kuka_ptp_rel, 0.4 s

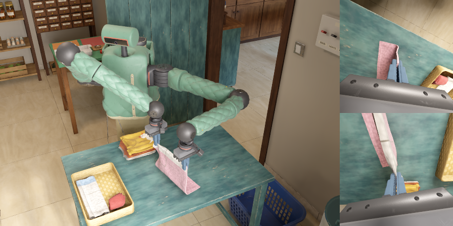R joints 130 -1 -122 102 -51 57 43, 617 225 183, 0 0 -100, 60 -80 0, 4. L joints 93 56 -85 98 92 -97 -101, 806 371 182, 0 0 -100, 60 -80 0, 3. Torso joints 567. Base. Camera 2047 321 1282, -84 -2 -54, -1 100 -1

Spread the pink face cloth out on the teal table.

R: PTP_REL {A1 -2.19, A2 1.76, A3 -2.89, A4 0.49, A5 -2.60, A6 -1.88, A7 -1.39}
R: GRIP(0.0)
L: PTP_REL {A1 -1.80, A2 -3.64, A3 -1.04, A4 -2.53, A5 -1.54, A6 2.37, A7 0.97}
L: GRIP(0.0)
SET_torso({t1 -1.7})
